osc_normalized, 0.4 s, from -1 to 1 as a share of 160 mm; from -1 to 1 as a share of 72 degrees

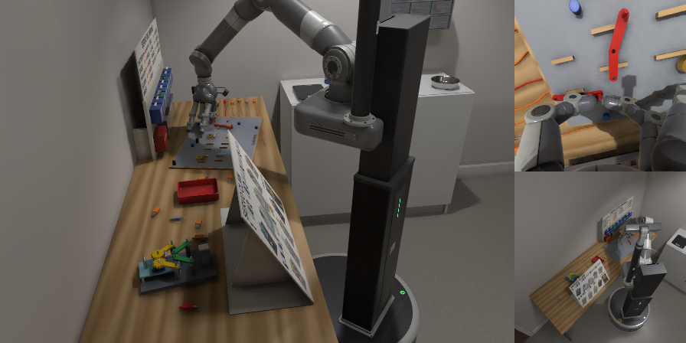R 709 -52 884, 1 -3 -100, -24 97 -3, 10, tips 0 -18 158, 30 125 157, 0 15 160, -30 124 157. Base. Camera -486 1220 1611, 52 -70 -50, -81 -58 -4

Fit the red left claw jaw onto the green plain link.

[0.000, 0.000, 0.000, 0.000, 0.000, 0.000, 1.00, 0.000, 0.049, 0.002, 0.000, 0.000, 0.000, 0.000, -0.055, 0.002, 0.000, 0.000, 0.000, 0.000, 0.000, 0.000]
